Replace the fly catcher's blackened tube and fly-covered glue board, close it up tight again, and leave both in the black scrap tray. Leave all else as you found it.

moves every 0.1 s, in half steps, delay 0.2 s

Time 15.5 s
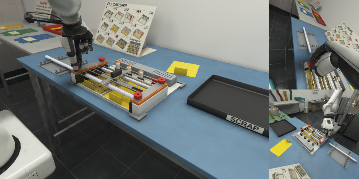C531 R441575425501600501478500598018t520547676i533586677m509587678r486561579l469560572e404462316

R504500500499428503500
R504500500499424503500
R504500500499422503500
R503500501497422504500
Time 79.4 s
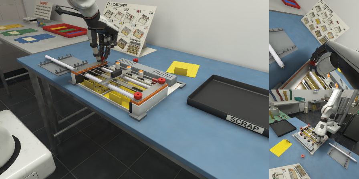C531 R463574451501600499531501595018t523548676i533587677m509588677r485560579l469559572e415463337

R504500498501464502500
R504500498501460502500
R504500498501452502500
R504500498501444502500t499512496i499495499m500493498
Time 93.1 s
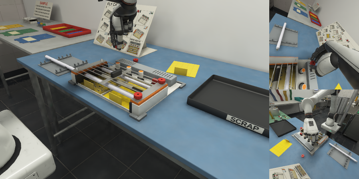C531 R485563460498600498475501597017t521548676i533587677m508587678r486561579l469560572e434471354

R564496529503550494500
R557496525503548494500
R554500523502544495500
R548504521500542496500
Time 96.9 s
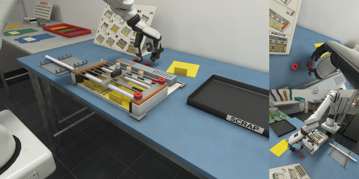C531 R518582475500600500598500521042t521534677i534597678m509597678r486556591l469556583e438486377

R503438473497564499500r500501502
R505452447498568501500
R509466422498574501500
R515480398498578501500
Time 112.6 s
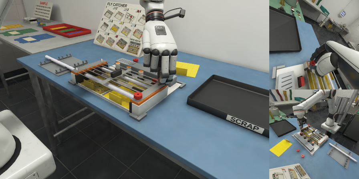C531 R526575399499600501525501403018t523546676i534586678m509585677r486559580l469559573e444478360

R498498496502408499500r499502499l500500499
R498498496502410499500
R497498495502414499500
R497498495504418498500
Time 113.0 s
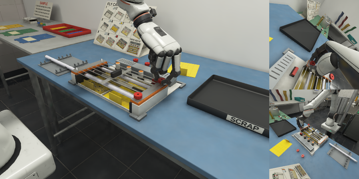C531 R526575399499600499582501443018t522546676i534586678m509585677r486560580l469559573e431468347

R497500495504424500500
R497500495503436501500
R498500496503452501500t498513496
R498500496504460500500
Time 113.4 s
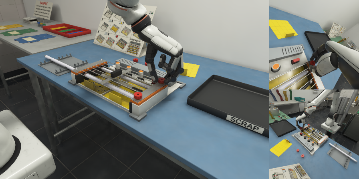C531 R526575399499600499600501503018t523547676i534586678m509585677r485561579l469559572e422464335

R498500496504466500500
R498500496502472499500
R498500496501474502500
R498500496501476502500
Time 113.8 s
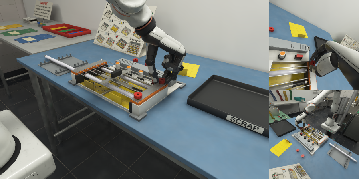C531 R526575398500600499593500536018t522547676i534587678m509586677r485561579l469559572e420463332

R499500498503476501500
R499500498503476501500
R499500498501476502500
R499500498501474502500
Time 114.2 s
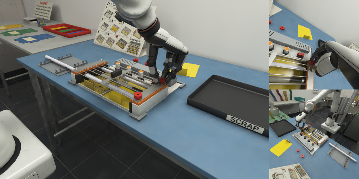C531 R526575398501600499585500553018t521547676i534587678m509586677r485561579l469559572e421463331

R499500498501470502500
R499500498501468502500
R499500498501464502500
R499500498504460503500
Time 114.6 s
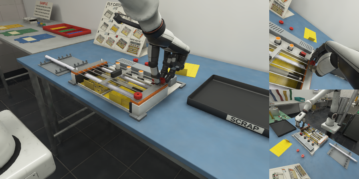C531 R526575398501600499572500569018t521547676i534587678m509586677r485561579l469559572e423463331

R499500498504454503500
R499498498501446502500
R500498500501438502500
R500500500501430502500
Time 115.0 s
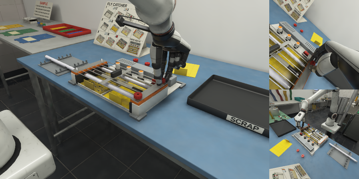C531 R526575398501600500548500588018t521547676i534586678m509586677r485561579l469559572e429465332

R499498498501424502500
R500498500499418503500
R500498500499418503500
R500498500499416503500
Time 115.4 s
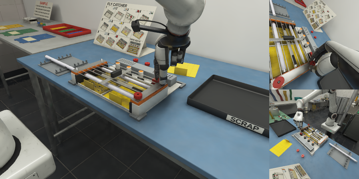C531 R526575398502600500496500600018t521547676i534586678m509586677r485561579l469559572e442469335

R500498500499428503500
R500498500497450504500
R498498501497470504500
hold
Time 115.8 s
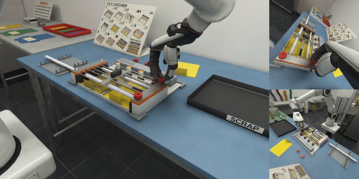C531 R526575398502600501441500581018t521547676i534586678m509585677r485561579l469559572e457478341

hold
hold
Rt500506498i499497499m500497499
Rt500501500i500500501m500499500
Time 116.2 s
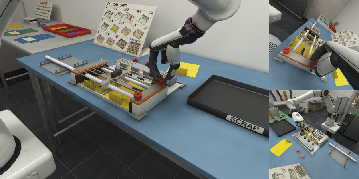C531 R526575398500600501430499572018t521546676i534586678m509585677r485561579l469559572e460481343

Rt500499500i500501500m500501500
R497498499499502498500t500499500i500502500m500502500
R499498498499516498500t500499500i500503500m500503500
R499496498500536500500t500498500i500503500m500503500
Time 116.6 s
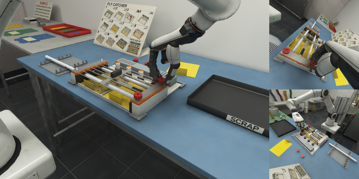C531 R526575398500600500431500572021t521544677i534587678m509586677r485561579l469559572e461481343

R496494497500562500500t500494500i500507500m500507500r500497504l501498505
R496494497499582498500r500498504
R496492497501590497500t500497500r500497509l501498508
R497492499501590497500r500499506l501499506
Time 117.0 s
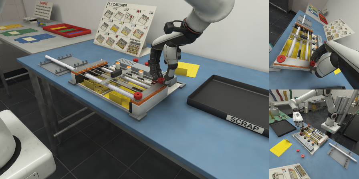C531 R526574398499600499460500592031t521540677i534592678m509592677r485559582l469558575e455477340

R496494497500586496500l500500504
R496496497500578496500r500500503l501500502
R496496497502570495500r500500503l501500502
R497498499500562496500r500500503l501500502
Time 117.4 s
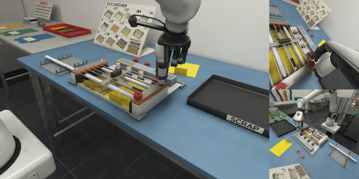C531 R526574398498600499524501597035t521538677i534595678m509594677r485558589l469556581e438467334

R497498499498552496500r500500502l500500502
R500498500498544496500r500499502l500499501
R500498500500540496500
R500498500498534496500
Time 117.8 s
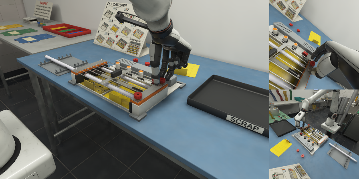C531 R526574398498600500564501577035t521538677i534595678m509594677r485558593l469556584e426464332

R497498499498530496500l501500500
R498498501498530496500
R499498498499528498500
R500498500499526498500
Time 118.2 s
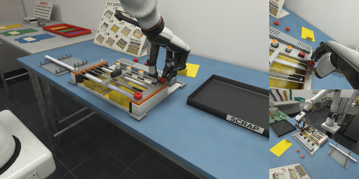C531 R526574398499600500581500558035t521538677i534595678m509594677r486557594l470555584e422463331

R500498500499528498500
R498498501499530498500
R500498500497532499500
R500498500497538499500
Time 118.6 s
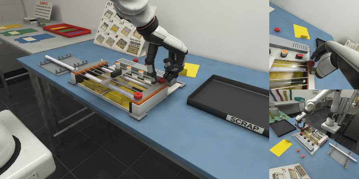C531 R526573398500600501592500539035t521538677i534595678m509594677r486557594l470555584e420463331

R500498500497546499500
R500498500499556498500
R500498500499570498500
R500498500497586499500
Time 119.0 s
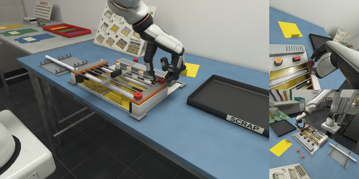C531 R526573398499600500600501509035t521538677i534595678m509594677r486557594l470555584e420463333

R501500502496592500500
R501500502496596500500
R500500500496596500500
R500500500496596502500
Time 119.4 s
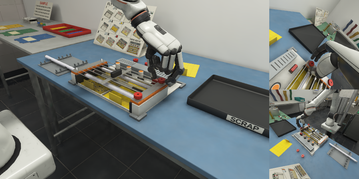C531 R526573398500600501584501446035t521538677i534595678m509594677r486557594l470555584e427466342

R498502501498598501500
R498502501499598503500
R500504500499596503500
R502504499499596503500
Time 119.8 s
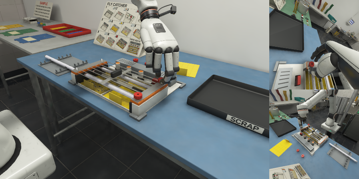C531 R526573398501600500526500403035t521538677i534595678m509594677r486557594l470555584e441475357

R499506498499598503500
R499506498502598504500
R499508498502592504500
R499506498501584502500
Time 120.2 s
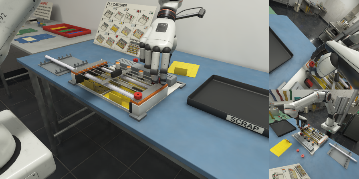C531 R526573398501600499454500411035t521538677i534595678m509594677r486557594l470555584e457489365

R500504500503562501500
R499500498503540501500
R497500499503520501500
hold
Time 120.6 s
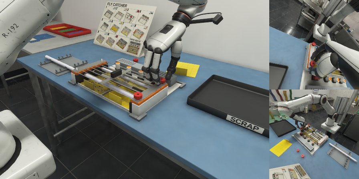C531 R526575398500600499414500449035t521538677i534595678m509594677r486557594l470555584e467497364

hold
hold
Rt501503500i500496500m500498501
Rt501509500i500494500m500493501
Rt500505500i500494500m500494500
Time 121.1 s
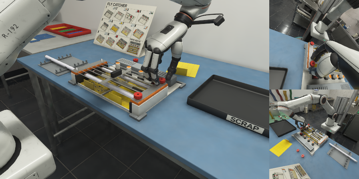C531 R526575398500600500412500453035t521538677i534595678m509594677r486557594l470555584e468497363

Rt500504500i500494500m500494500
Rt500501499i500498499m500499499
Rt500506498i500498498m500498498r500500498l500500498
Rt501511497i499496498m500496498r500500496l501500496
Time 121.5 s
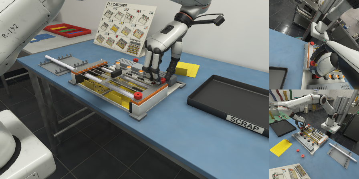C531 R526575398500600500412500453023t521544677i534588678m509588678r486557594l470555584e468497363

Rt501514497i499495499m500494498r500500496l501501496
R497498499500498500500i499495499r500500496l501501496
R497498499500482500500i499494499m500494498r500501496l501501496
R497498499501462502500t501513496r500501496
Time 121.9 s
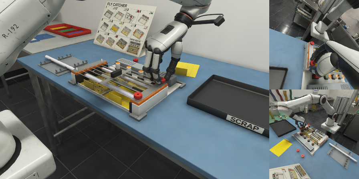C531 R526575398500600500412500453019t522546676i533586677m509586677r486557590l470556581e468497363

R496498497500434500500r500501496l500501497
R496498497500412500500i499494498r500501496l500501497
R497498499500402500500
R497498499499398498500t500514496r500501497l500501497
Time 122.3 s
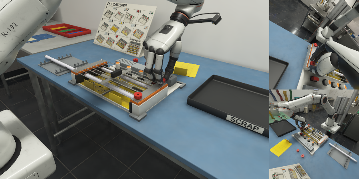C531 R526575398500600501429500430019t522545676i533585678m509586677r486558585l470557577e464495365

R496496497499400498500
R496496497499400498500r499502498l500501498
R498498496499402498500
R496498497499402498500
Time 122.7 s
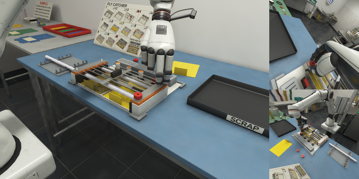C531 R526575399499600501496501400019t522545676i533585677m509585677r486559581l469558573e450483363

R498498496499404498500m500496498r500502499
R498498496500406500500
R498498496502410499500
R497498495502410499500
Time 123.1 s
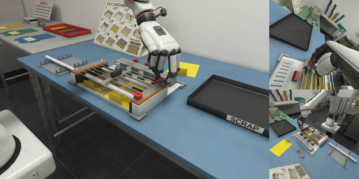C531 R526575399499600499565500424019t522545676i533585677m509585677r485560580l469559572e435471352

R497498495502414499500
R497500495504418500500
R497500495504432500500
R497500495504444498500
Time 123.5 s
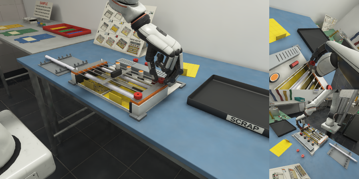C531 R526575399499600498598501482019t522546676i533586677m509586677r486561580l469559572e424464339

R498500496502456499500
R498500496503464501500
R498500496503470501500t499512497i499493498m499494498
R498500496503472501500
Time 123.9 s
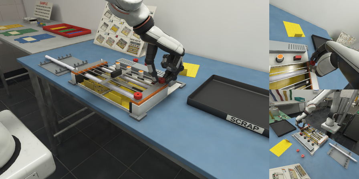C531 R526575398500600499597500526019t522546676i533586678m509587677r486561580l469559572e420463332

R499500498501474502500
R499500498501476502500
R498500496503476501500
R498500496503474501500
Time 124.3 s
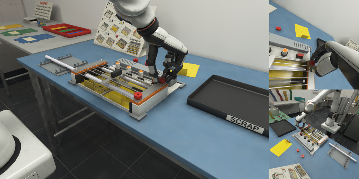C531 R526574398500600499588500547019t521547676i534586678m508587677r486561580l469559572e420463331

R499500498501474502500
R499500498501474502500
R498500496501470502500
R498500496503466501500
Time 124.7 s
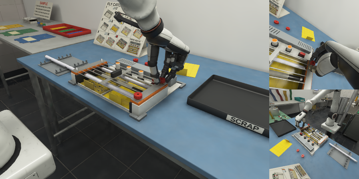C531 R526574398500600499578500563019t521547676i534586678m508587677r486561580l469559572e422463331

R499500498503462501500
R499500498501456502500
R499500498501448502500
R499500498501442502500
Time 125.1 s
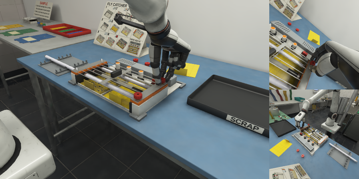C531 R526574398501600500559500581019t521547676i534586678m508587677r486561580l469559572e426464331

R499500498502434504500
R499500498502428504500
R500500500501420502500
R500498500499418503500
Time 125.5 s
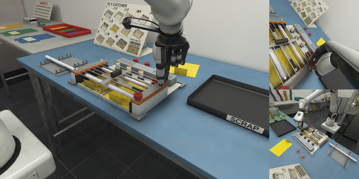C531 R526574398501600500519500598019t520546676i533585677m508587677r486561580l469559572e436467334

R500500500500416504500
R500500500500422504500
R500498500497442504500
R498498501497462504500
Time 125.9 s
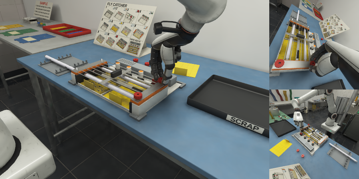C531 R526574398502600501457500590019t520546676i533585677m508586677r486561580l469559572e452475339

R498498501497480504500
Rt502513496m500495499
R498498501498500501500
R497498499
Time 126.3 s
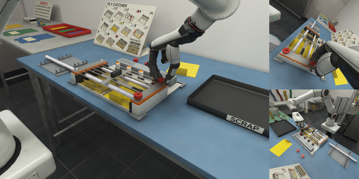C531 R526574398501600501431500572019t521546676i533585677m508586677r486561580l469559572e460481343

Rt501510497i499496498m500497498
Rt500504499i500499499m500499499
Rt500499500i500501500m500501500
Rt500499500i500501500m500501500
R497498499500502500500t500498500i500502500m500502500
R497498499500518500500t500498500i500503500m500503500
R499496498500536500500t500495500i500506501m500506501r500499502l500499502
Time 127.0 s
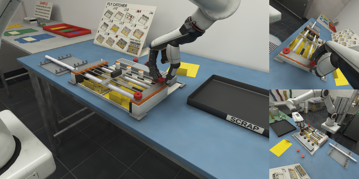C531 R526574398500600500431500572022t521543677i533586677m508587678r486561580l469559572e460481343

R498494496499560498500i500506501m500506500r500500505
R497494499501582497500r500497508l501498507
R496492500501592497500t501499500i500502500r500499504l501499505
R496492497501590497500i500501500r500496506l502497505
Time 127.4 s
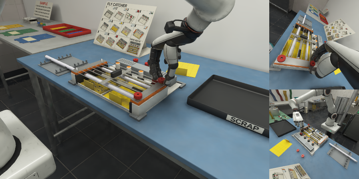C531 R526574398499600499459501591034t521538677i534593678m508594678r486561583l469558574e455477340

R496494497502586495500i500501500r500497505l501498504
R496496497502578495500m501500500l501498504
R497496499500568496500r500500503
R497496499500562496500r500501502l500501502
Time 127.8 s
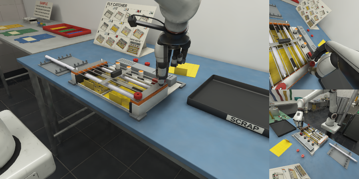C531 R526573398499600499524501597035t521538677i534594678m508595678r486556591l470555581e437467334

R497498499500552496500
R499498498498544496500l500501501
R500498500498540496500
R498496501498536496500
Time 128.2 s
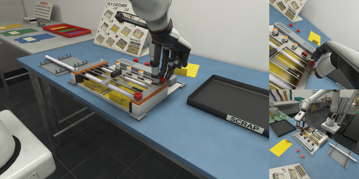C531 R526573398499600500563501577035t521538677i534595678m509595678r486557593l470555584e426464331

R498498501499532498500
R500498500499528498500
R500498500499526498500
R498498501499528498500
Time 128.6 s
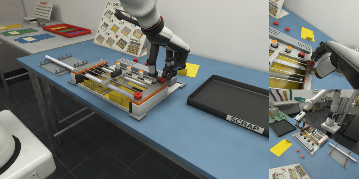C531 R526573398499600500582501558035t521538677i534595678m509595678r486557593l470555584e421463331

R499500498499528498500
R499500498499528498500
R500498500497532499500
R500498500497538499500
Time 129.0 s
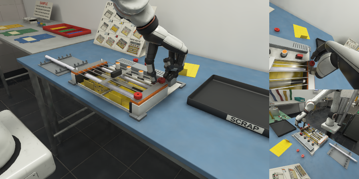C531 R526573398500600501592500539035t521538677i534595678m509595678r486557593l470555584e420463331

R500498500497546499500
R500498500497556499500
R501498502497572499500
R501498502496584497500
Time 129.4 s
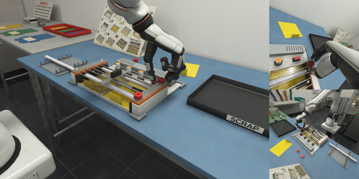C531 R526573398499600500600501508035t521538677i534595678m509595678r486557593l470555584e420463333

R500500500496592497500
R500500500497596499500
R501500502498596501500
R498502501496596502500
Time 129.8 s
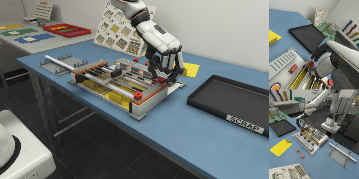C531 R526573398501600501584500446035t521538677i534595678m509595678r486557593l470555584e427466342

R498502501497596504500
R498502501499598503500
R500502500499598503500
R499504498500596504500
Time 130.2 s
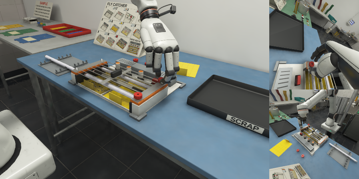C531 R526572398501600501526500403035t521538677i534595678m509595678r486557593l470555584e441475357

R499506498500596504500
R500508500501596502500
R500508500501592502500
R499506498504584503500
